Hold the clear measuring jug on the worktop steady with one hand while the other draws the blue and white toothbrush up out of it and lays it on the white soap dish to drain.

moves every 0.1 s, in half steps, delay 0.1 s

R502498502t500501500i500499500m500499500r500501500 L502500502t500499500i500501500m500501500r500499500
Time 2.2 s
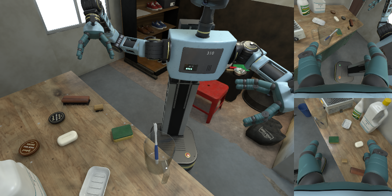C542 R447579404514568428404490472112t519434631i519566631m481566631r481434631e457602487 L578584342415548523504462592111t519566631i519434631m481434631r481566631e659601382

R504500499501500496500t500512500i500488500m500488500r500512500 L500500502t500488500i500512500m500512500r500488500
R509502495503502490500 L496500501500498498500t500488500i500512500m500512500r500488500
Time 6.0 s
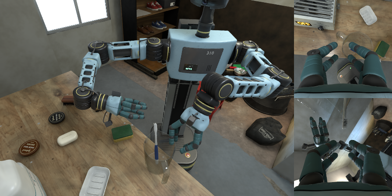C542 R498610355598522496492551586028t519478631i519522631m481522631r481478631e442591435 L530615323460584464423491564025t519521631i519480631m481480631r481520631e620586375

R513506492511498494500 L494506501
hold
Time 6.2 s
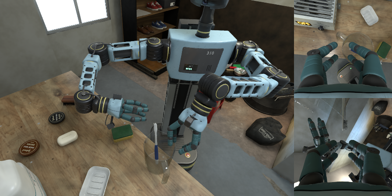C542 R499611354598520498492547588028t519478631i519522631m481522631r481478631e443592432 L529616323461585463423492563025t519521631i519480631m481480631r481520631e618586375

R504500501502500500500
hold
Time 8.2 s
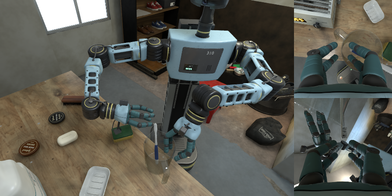C542 R506617352598519499492545589028t519478631i519522631m481522631r481478631e444593428 L527628323462585463422493562025t519521631i519480631m481480631r481520631e617591375

R528522498 L498532500t500495500i500505500m500505500r500495500
R524516499 L500520502
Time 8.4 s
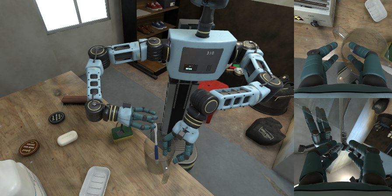C542 R508619351598519499492545589028t519478631i519522631m481522631r481478631e444594427 L526632322462585463422493562025t519521631i519480631m481480631r481520631e617593375

R518512500 Lt500495500i500506500m500506500r500494500
R512506500 Lt500495500i500506500m500506500r500494500
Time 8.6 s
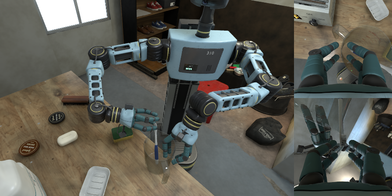C542 R510620351598519499492545589028t519478631i519522631m481522631r481478631e444595426 L526633322462585463422493562018t519517631i519483631m481483631r481517631e616594375

Lt500495500i500506500m500506500r500495500
Lt500495500i500506500m500506500r500494500
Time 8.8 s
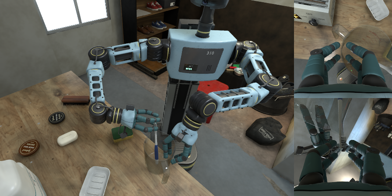C542 R511621351598519499492545589028t519478631i519522631m481522631r481478631e444595426 L526634322462585462422493562011t519514631i519487631m481487631r481513631e616594375

Lt500495500i500506500m500506500r500494500
Lt500495500i500506500m500506500r500494500
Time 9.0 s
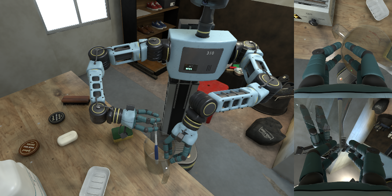C542 R511621351598519499492545589028t519478631i519522631m481522631r481478631e444595426 L526634322462585462422493562006t519512631i519489631m481489631r481511631e616594375

Lt500495500i500501500m500505500r500497500
Lt500498499i500504498m500504498r500496498
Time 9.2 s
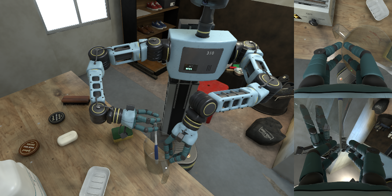C542 R511621351598519499492545589028t519478631i519522631m481522631r481478631e444595426 L526634322462585462422493562001t519509632i519491632m481492632r481509632e616594375

Lt500495497i500509495m500508495r500491495
Rt500505500i500495500m500495500r500505500 Lt500493496i500514493m500513493r500486493
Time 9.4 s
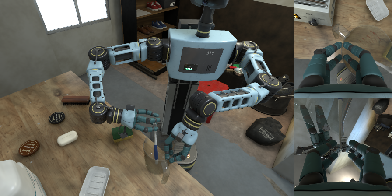C542 R511621351598519499492545589028t519478631i519522631m481522631r481478631e444595426 L526634322462585462422493562000t519508631i519491632m481492632r481509632e616594375

Li500514493m500513493r500486493
Rt500505500i500495500m500495500r500505500
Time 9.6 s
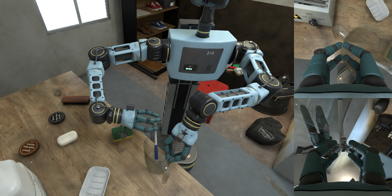C542 R511621351598519499492545589026t519479631i519521631m481521631r481479631e444595426 L526634322462585462422493562000t519507631i519492631m481493631r481508631e616594375

Rt500505500i500495500m500495500r500505500 Lt500493497i500513494
Rt500505500i500495500m500495500r500505500 Lm500512494
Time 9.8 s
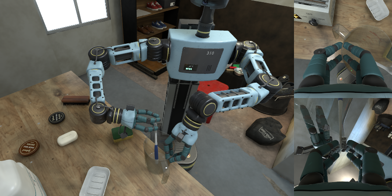C542 R511621351598519499492545589017t519483631i519517631m481517631r481483631e444595426 L526634322462585462422493562000t518507631i519493631m481493631r481508631e616594375

Rt500505500i500495500m500495500r500505500
Rt500499500i500499500m500495500r500505500
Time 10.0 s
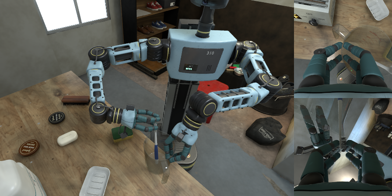C542 R511621351598519499492545589013t519486631i519515632m481514631r481486631e444595426 L526634322462585462422493562000t518507631i519493631m481493631r481508631e616594375

Rt500499500i500500499m500495500r500505500
Rm500495500r500505500
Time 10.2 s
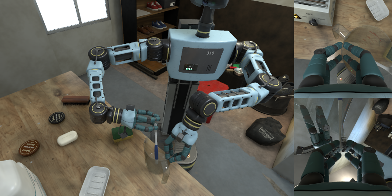C542 R511621351598519499492545589014t519485631i519515632m481511631r481489631e444595426 L526634322462585462422493562000t518507631i519493631m481493631r481508631e616594375

Rm500495500r500505500
Rt500502499i500497499m500499499r500501499
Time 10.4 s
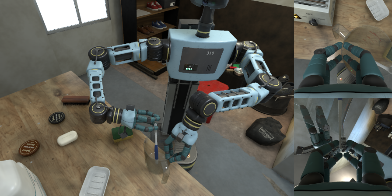C542 R511621351598519499492545589015t519485631i519516631m481509631r481491631e444595426 L526634322462585462422493562000t518507631i519493631m481493631r481508631e616594375

Rt500510496i500485494m500488493r500513493
Rt500518492i500473487m500476485r500524485
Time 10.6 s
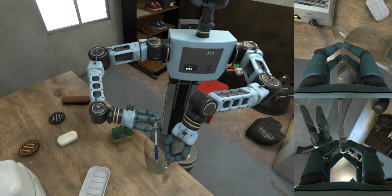C542 R511621351598519499492545589014t519485631i519515631m481507631r481493631e444595426 L526634322462585462422493562000t518507631i519493631m481493631r481508631e616594375

Rt500522488i500467480m500470479r500530479
R502490502t500521489m500471480
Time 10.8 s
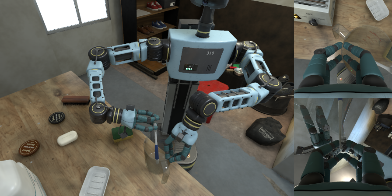C542 R511621351598519499492545589010t519487630i519513630m481505629r481495630e444595426 L526634322462585462422493562000t518507631i519493631m481493631r481508631e616594375

R500474502r500528480
R497452504
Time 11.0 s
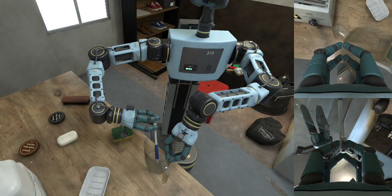C542 R511621351598519499492545589009t519488630i519513630m481505629r481495630e444595426 L526634322462585462422493562000t518507631i519493631m481493631r481508631e616594375

R495428505
R493404507498500502500
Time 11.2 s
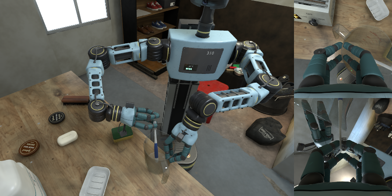C542 R510617351598519499492545589009t519488630i519513630m481505629r481495629e444594426 L526634322462585462422493562000t518507631i519493631m481493631r481508631e616594375

R493382507
R491368507499498504500
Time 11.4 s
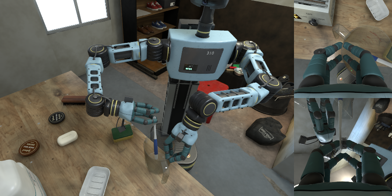C542 R509609351598520499492545589009t519488630i519513630m481505629r481495629e444593427 L526634322462585462422493562000t518507631i519493631m481493631r481508631e616594375

R489362506499498506500
R476368505493500511500
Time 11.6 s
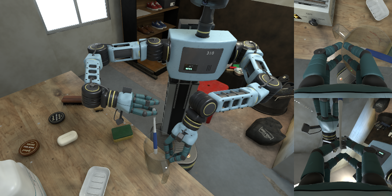C542 R508598352598521499491545589009t519488630i519513630m481505629r481495629e443591428 L526634322462585462422493562000t518507631i519493631m481493631r481508631e616594375

R456380504487502520500
R438410502479502527500
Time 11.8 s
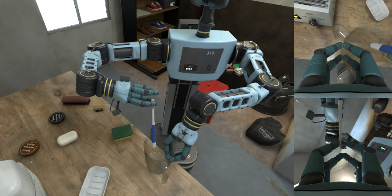C542 R506587352597525499490546588009t519488630i519513630m481505629r481495629e444589427 L526634322462585462422493562000t518507631i519493631m481493631r481508631e616594375

R427448500474502534500e506474487
R425488496473502538500e503478494
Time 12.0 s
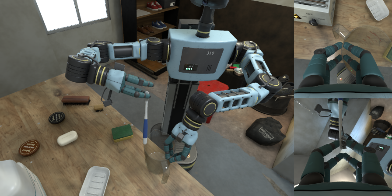C542 R501580352595532496486550585009t519488630i519513630m481505629r481495629e444587427 L526634322462585462422493562000t518507631i519493631m481493631r481508631e616594375

R427516496473500540500
R432536493473498540500
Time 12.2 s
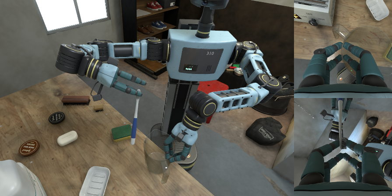C542 R494579351590542493481555581009t519488630i519513630m481505629r481495629e444585426 L526634322462585462422493562000t518507631i519493631m481493631r481508631e616594375

R440550492473498542500
R448560489473496542500
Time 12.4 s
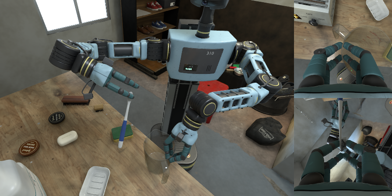C542 R488583350585551490474558577009t519488630i519513630m481505629r481495629e444585427 L526634322462585462422493562000t518507631i519493631m481493631r481508631e616594375

R456566488473496542500
R460572485474494544500
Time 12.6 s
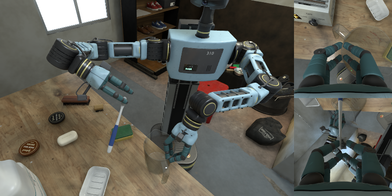C542 R483588349579560486466560572009t519488630i519513630m481505629r481495629e444585427 L526634322462585462422493562000t518507631i519493631m481493631r481508631e616594375

R464574485476492544500
R468578484476490544500
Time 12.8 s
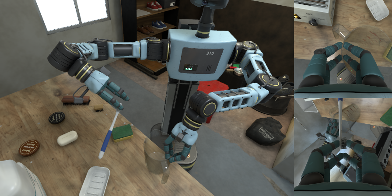C542 R480594348571568483458561567009t519488630i519513630m481505629r481495629e444585428 L526634322462585462422493562000t518507631i519493631m481493631r481508631e616594375

R469580482478490543500
R471582482480490543500
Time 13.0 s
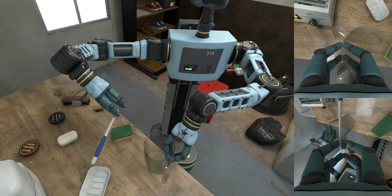C542 R477599346565574481451560563009t519488630i519513630m481505629r481495629e443586429 L526634322462585462422493562000t518507631i519493631m481493631r481508631e616594375

R473584481480490545500t500519490i500467479
R475584481482488545500
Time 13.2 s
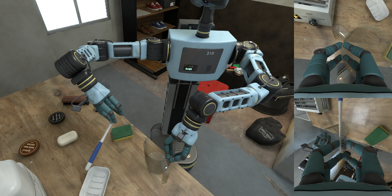C542 R474608344554581477440556557009t519488630i519513630m481505629r481495629e443587430 L526634322462585462422493562000t518507631i519493631m481493631r481508631e616594375

R477584481484486547500
R479586481486486546500
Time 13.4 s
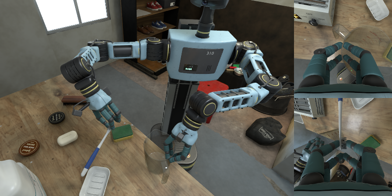C542 R472614343546585475433552553009t519488630i519513630m481505629r481495629e443587430 L526634322462585462422493562000t518507631i519493631m481493631r481508631e616594375

R481586480486486546500
R483586480488484546500
